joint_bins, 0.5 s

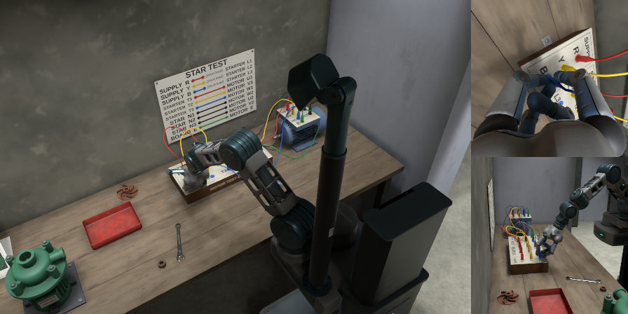R joints -92 74 41 93 12 19 79, 587 276 848, 47 -5 -88, 33 -92 23, 0, tips 0 -16 157, 24 0 161, 0 -24 98, 3 0 145. Torso joints 564. Base. Camera -532 624 2006, 67 -32 -67, -49 -87 -7

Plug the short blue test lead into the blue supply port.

131 129 126 132 121 126 114 0 128 128 128 128 128 128 128 128 128 128 128 128 128 128 128 128
